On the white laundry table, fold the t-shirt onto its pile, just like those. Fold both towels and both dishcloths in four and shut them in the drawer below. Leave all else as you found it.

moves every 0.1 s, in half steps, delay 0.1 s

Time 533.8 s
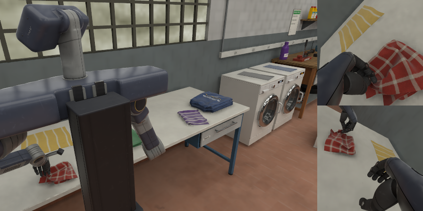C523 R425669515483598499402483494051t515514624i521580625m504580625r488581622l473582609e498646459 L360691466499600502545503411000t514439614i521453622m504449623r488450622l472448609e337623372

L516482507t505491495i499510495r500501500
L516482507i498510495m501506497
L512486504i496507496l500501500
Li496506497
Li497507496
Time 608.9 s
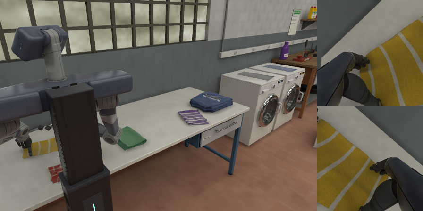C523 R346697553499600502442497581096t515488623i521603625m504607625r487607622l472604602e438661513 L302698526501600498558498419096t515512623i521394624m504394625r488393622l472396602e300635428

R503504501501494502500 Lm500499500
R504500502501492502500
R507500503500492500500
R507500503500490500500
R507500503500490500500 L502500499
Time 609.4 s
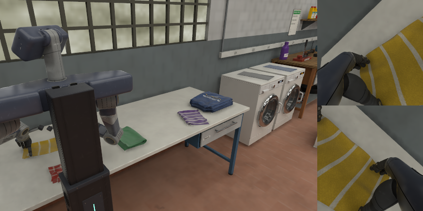C523 R346698553498600502437497578096t515487623i521603625m504607625r487607622l472604602e439661512 L302698526501600498558498419096t515512623i522394624m504394625r488393622l472396602e300635428

R507500503500490500500
R505500501500490500500t500501500
R505500501501490502500
R505500501501490502500
R507500503500490500500
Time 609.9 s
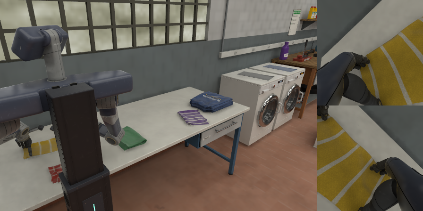C523 R347698554498600502430497571096t516488623i521603625m504607625r487607622l472604602e441661512 L302698526501600498558498419096t515512623i522394624m504394625r488393622l472396602e300636428

Rt499500500
hold
Rt498500500
hold
Rt498501499
hold
Rt499502500
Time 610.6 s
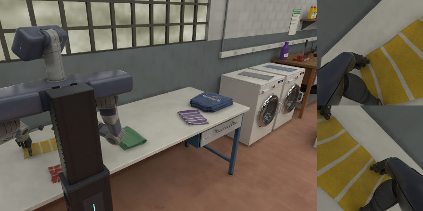C523 R348699554498600502427497569096t515489623i521603625m504607625r487607622l472604602e442661512 L302698526501600498558498419096t515512623i522394624m504393625r488393622l472396602e300636428

Rt500503501
Rt500504501
hold
Rt501502501
hold
hold
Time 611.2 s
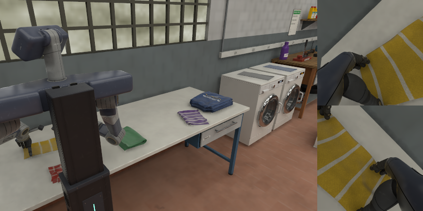C523 R348698554498600502427497569096t515492623i521603625m504607625r487607622l472604602e442661512 L302698526501600498558498419096t515512623i521394624m504393625r488393622l472396602e300636428

Rt501500500
hold
Lm500500499
hold
hold
hold
Lm500501501
Rt501500500
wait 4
Rt501500500 L502496499501500502500
L500490500
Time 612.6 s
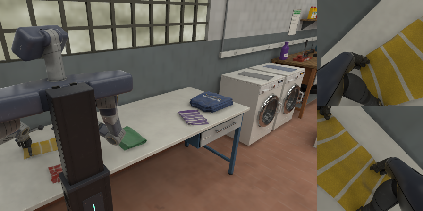C523 R348698554498600502427497569096t515492623i521604625m504606625r487607622l472604602e442661512 L302698526501600498558498419096t515512623i521394624m504394625r488393622l472396602e300636428

L500488500503500501500
L500488500m500499500
L498494504503500501500
L492498510e496492509
L493502511501500502500e497492514
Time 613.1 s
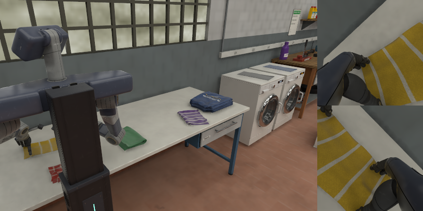C523 R348698554498600502427497569096t516492623i521604625m504606625r487607622l472604602e442661512 L301696527500600500558500419096t515512623i521394624m504394625r488393622l472396602e300635428

L493502511
L496506505501500502500
L500508500
L502510499
L502508499
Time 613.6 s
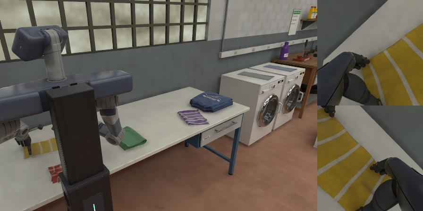C523 R348698554498600502427497569096t516491623i521604625m504606625r487607622l472604602e442661512 L299697529499600501558501419096t515512623i521394624m504393625r488393622l472396602e300635430

L502504499
hold
hold
R506500491500498500500 L510500489m500501500
R514500484 L517500478500498500500
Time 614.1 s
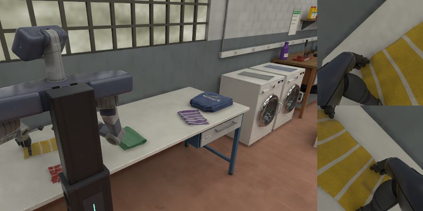C523 R348698554498600502427497568096t516492623i521604625m504607625r487607622l472604602e442661512 L300698529499600501558502419096t515512623i521394624m504393625r488393622l472396602e300635430

R518500480501498502500 L519500474500496500500
R518500480501496502500 L519500474500496500500
R518500480502496499500 L519500474
R516502481 L520500476500498500500e502504485
R516502481500498500500 L520500476500496500500e502504485
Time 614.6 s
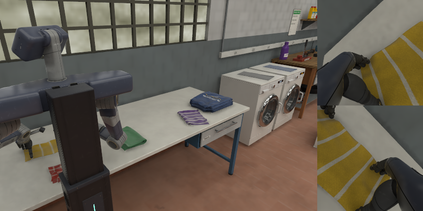C523 R352698549498600502425497566096t516492623i521604625m504606625r487607622l472604602e445664505 L305698522499600501560502420096t515512623i521394624m504394625r488393622l472396602e302638424

R518500480500496500500 L520500476500496500500t500500499
R518500480500496500500 L520500476t500502499
R517502482 L519500474500498500500t500502498
R516502481500498500500 L519500474500496500500t500504498
R516500481500496500500 L520500476t500501500
